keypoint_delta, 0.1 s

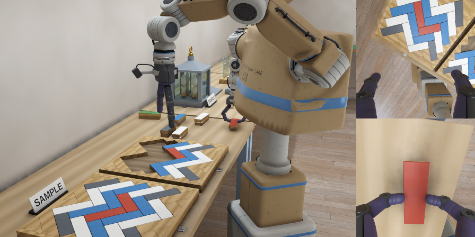R 285 611 1890, -1 100 0, 96 1 -28, 33, tips 0 -26 130, 0 23 130. L -38 308 1028, 0 100 0, -25 0 97, 126, tips 0 75 146, 0 -74 147. Base. Camera 638, 0 30 96, 100 1 0

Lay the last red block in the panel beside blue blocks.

R462490473515501497485501501t500506498i500491497 B500500500
